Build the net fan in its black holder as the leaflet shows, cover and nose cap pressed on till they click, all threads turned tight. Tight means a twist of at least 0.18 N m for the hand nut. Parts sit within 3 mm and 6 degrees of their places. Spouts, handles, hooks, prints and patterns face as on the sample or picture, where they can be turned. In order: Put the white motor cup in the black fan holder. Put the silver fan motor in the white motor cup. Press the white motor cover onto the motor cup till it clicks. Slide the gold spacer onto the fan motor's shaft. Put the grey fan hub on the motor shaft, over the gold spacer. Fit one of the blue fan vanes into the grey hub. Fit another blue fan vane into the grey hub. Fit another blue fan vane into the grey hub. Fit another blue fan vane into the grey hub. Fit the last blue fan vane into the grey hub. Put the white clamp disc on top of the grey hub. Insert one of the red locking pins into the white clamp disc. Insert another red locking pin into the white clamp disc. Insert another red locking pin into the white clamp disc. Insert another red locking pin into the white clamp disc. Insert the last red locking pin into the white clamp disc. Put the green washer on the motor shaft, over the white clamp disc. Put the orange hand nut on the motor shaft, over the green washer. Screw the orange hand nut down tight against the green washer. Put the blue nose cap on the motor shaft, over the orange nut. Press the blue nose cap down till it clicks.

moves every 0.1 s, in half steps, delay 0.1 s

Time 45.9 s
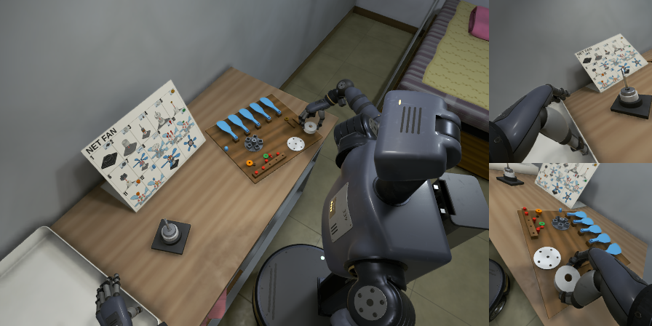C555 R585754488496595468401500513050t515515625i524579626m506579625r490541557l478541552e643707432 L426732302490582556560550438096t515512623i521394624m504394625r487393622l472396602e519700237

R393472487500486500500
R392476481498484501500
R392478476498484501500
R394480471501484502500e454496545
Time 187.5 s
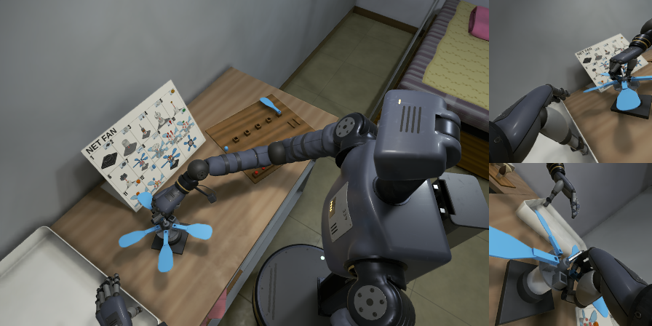C555 R439745366460590482442461429011t518530605i517567607m506543573r491540565l479539558e542722424 L426732302490582556560550438096t515512623i521394624m504394625r487393622l472396602e519700237

Rt500498501i500502500m500500501r500500501l500500501
Ri499506502
Ri499507502r500500502
Ri500502500
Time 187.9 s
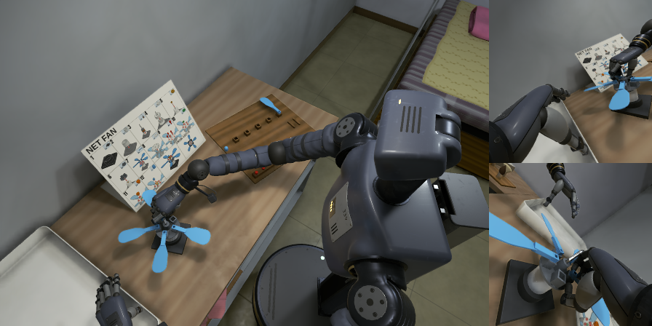C555 R439745366461590483442461429015t517526606i517568608m506543574r490540566l479539560e542722424 L426732302490582556560550438096t515512623i521394624m504394625r487393622l472396602e519700237

Rm500501501
Ri500499500
R500498500
R498494501
R498490501
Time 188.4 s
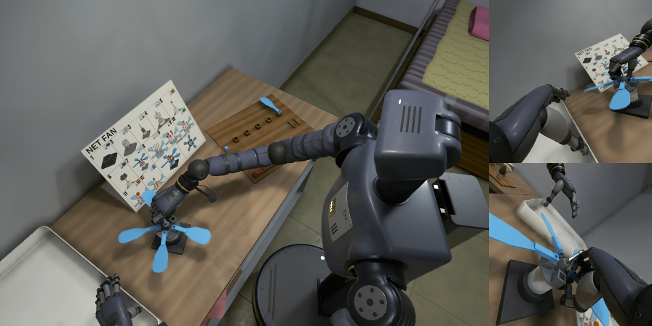C555 R439745366461590482442461429017t517525607i517569608m506544574r490540566l479539560e542722424 L426732302490582556560550438096t515512623i521394624m504394625r488393622l472396602e519700237

R498488501
R500490500
R500492500
hold
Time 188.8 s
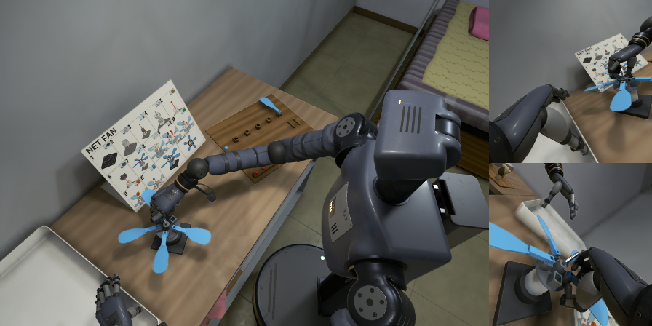C555 R439743366461590482442461429017t517525607i517569608m506544575r490540566l479539560e542721424 L426732302490582556560550438096t515512623i521394624m504394625r487393622l472396602e519700237

hold
hold
R500478500t500501499i500498499
R502458504t500505498i501495498m500499498r500500498l500500498
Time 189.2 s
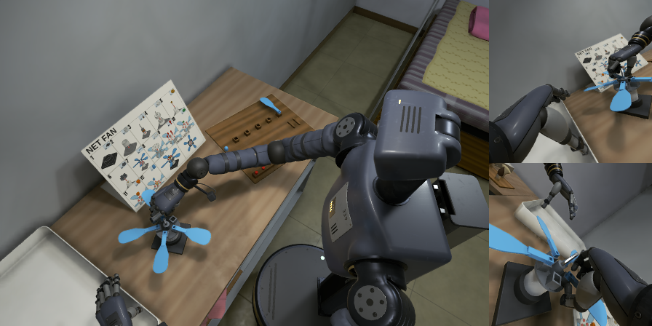C555 R439743366461590483442461429017t517525607i517569608m506544575r490540566l479539560e542721424 L426732302490582556560550438096t515512623i521394624m504394625r487393622l472396602e519700237

R512450523t500502499i500498499m500499500r500500499l500500499
R528460544501500497500t500505499i501495499m500500498r500500498l500500498
R541476569503500496500t500499501i500500501m500500501r500500501l500500501
R550490584503502496500i500502501
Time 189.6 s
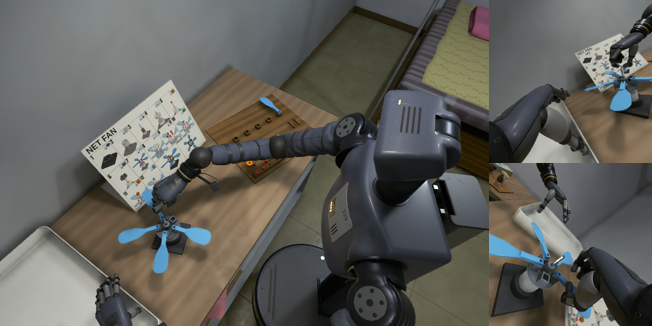C555 R443733372461591483442462428009t517530605i518564606m506543573r490540564l478539558e542719429 L426732302490582556560550438096t515512623i521394624m504394625r487393622l472396602e519700237

R555500593502502495500
R555506595502502492500
R555510595502502492500
R555512593502504492500
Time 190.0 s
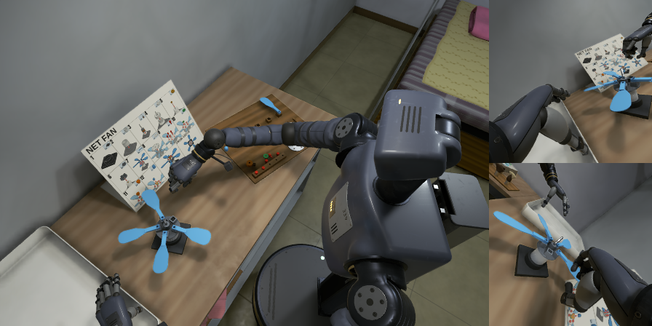C555 R454733392465592486439466429013t517527606i518567607m506543574r490540566l478539560e554717443 L426732302490582556560550438096t515512623i521394624m504394625r487393622l472396602e519700237

R555514593502504492500
R555514593502502492500
R556512592502502492500
R556512592502502492500
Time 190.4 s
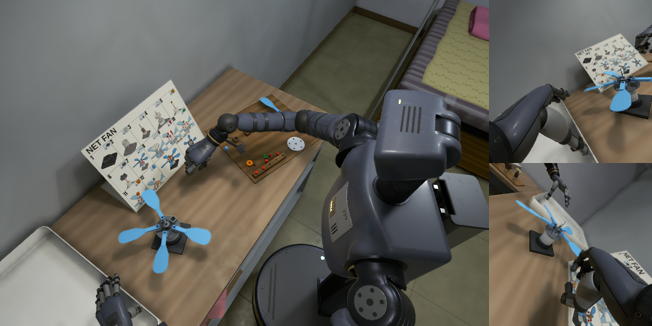C555 R466736412469594488436470430013t517527606i518567607m506543574r490540566l478539560e568712455 L426732302490582556560550438096t515512623i521394624m504394625r488393622l472396602e519700237

R559512593502502492500
R559512593502504492500
R560512590502504492500
R560514590504502491500
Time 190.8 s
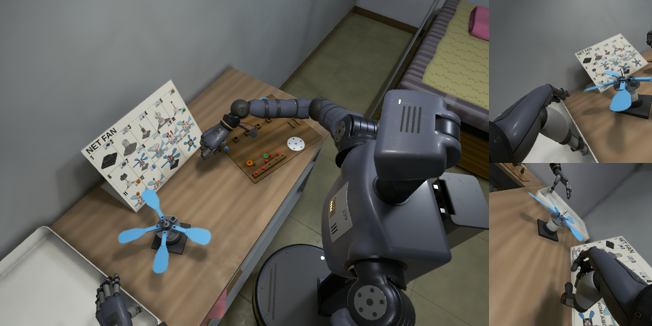C555 R479739432474596490432475431013t517527606i518567607m506543574r490540566l478539560e582703464 L426732302490582556560550438096t515512623i521394624m504394625r487393622l472396602e519700237

R562514590504502491500
R563512589502504492500
R565512588502504492500
R567512587502502492500
